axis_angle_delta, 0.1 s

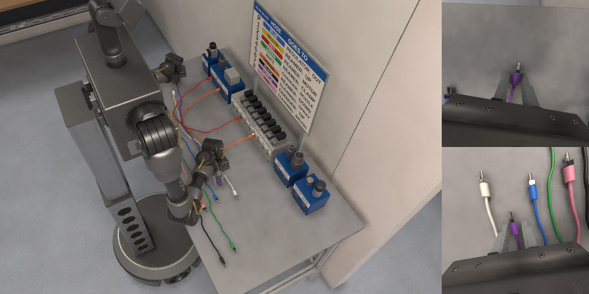R 310 -177 15, -1 -26 -97, -100 0 1, 25. L 389 504 16, 8 31 -95, 97 -23 0, 26. Base. Camera -50 -907 1437, 26 51 -82, 89 -45 0

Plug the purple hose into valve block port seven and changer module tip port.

right position: 0.0 0.0 -0.2; rotation: 0.02 -0.99 -0.17 0.1
left position: 0.0 0.0 -0.2; rotation: -0.23 -0.96 0.14 0.1
